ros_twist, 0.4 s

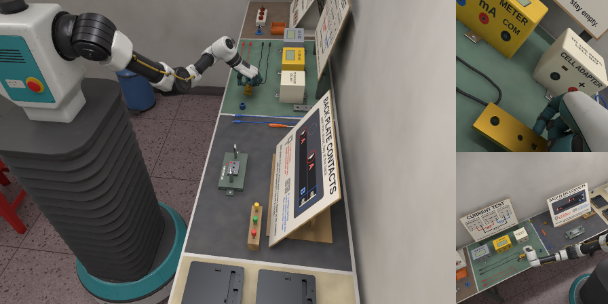R 493 -542 25, 0 0 -100, 1 -100 0, 17, tips 17 24 107, 17 68 108, 6 44 65, -10 41 57, -21 40 52. Base. Camera -749 -688 877, 69 15 -71, 16 -99 -5

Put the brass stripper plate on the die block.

twist: {linear: {x: -0.001, y: 0.000, z: 0.058}, angular: {x: 0.00, y: 0.00, z: 0.00}}
gripper: {position: 0.003}
thumb: {thumb_x: 0.000, thumb_y: 0.000, thumb_z: 0.000}
index: {index_x: 0.000, index_y: 0.000, index_z: 0.000}
middle: {middle_x: 0.000, middle_y: 0.003, middle_z: -0.004}
ring: {ring_x: -0.001, ring_y: 0.003, ring_z: -0.002}
little: {little_x: -0.001, little_y: 0.002, little_z: -0.002}
cmd_vel: {linear: {x: 0.000, y: 0.000}, angular: {z: 0.000}}
